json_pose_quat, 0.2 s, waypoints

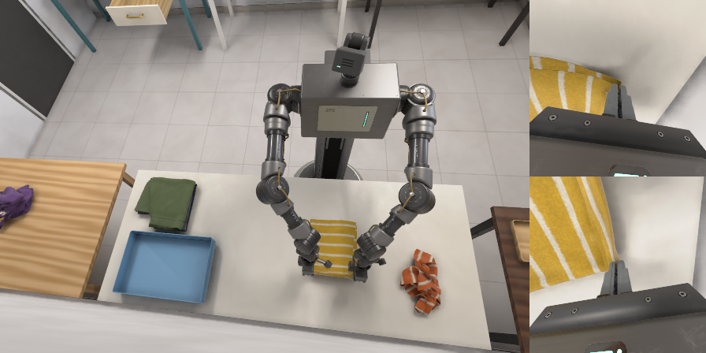R 671 -112 857, 26 6 -96, 97 -4 26, 2. L 675 86 858, 26 -8 -96, 97 -1 26, 3. Base. Camera 859 -123 2270, -41 -16 -90, -11 99 -12
{"right": {"position": [0.671, -0.112, 0.857], "rotation": [0.070, 0.711, 0.691, 0.114], "gripper": 0.002}, "left": {"position": [0.675, 0.086, 0.858], "rotation": [0.119, 0.706, 0.695, 0.067], "gripper": 0.003}, "base": [0.000, 0.000, 0.000]}

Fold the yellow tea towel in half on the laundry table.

{"right": {"position": [0.669, -0.111, 0.858], "gripper": 0.003}, "left": {"position": [0.673, 0.087, 0.859], "rotation": [0.117, 0.704, 0.697, 0.066]}}
